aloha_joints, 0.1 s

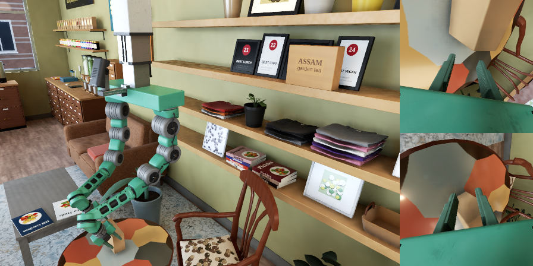R joints -25 1 21 61 148 137 75, 300 -10 775, -50 12 -86, -84 14 52, 38. L joints -4 -5 49 34 55 -143 -38, 357 218 795, -53 6 -84, -83 13 54, 47. Torso joints 382. Base. Camera 947 1346 1845, -70 -63 -34, -67 74 0
[-0.066, -0.080, 0.851, 0.592, 0.960, -2.501, -0.671, 0.45, -0.438, 0.010, 0.367, 1.070, 2.577, 2.391, 1.310, 0.36, 0.382, 0.000, 0.000, 0.000]

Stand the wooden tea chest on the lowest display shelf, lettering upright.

[-0.083, -0.332, 1.025, 0.813, 0.965, -2.479, -0.671, 0.76, -0.511, -0.209, 0.438, 1.335, 2.537, 2.329, 1.429, 0.59, 0.382, 0.000, 0.000, 0.000]
